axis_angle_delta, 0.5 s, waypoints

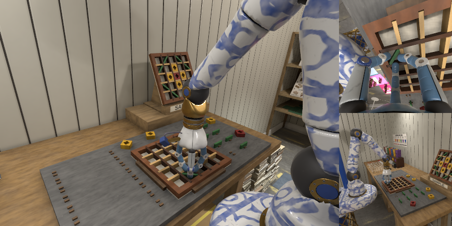R 348 83 54, -7 2 -100, 80 -60 -6, 17, tips 0 -21 146, 12 7 145, -13 8 145. Base. Camera -33 403 452, 78 -48 -39, -51 -86 4

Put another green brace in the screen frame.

position: 0.0 -0.2 1.4; rotation: -0.02 0.00 1.00 0.5; gripper: 2.6; thumb: 0.0 0.1 0.0; index: 0.7 0.3 0.2; middle: -0.5 0.3 0.1
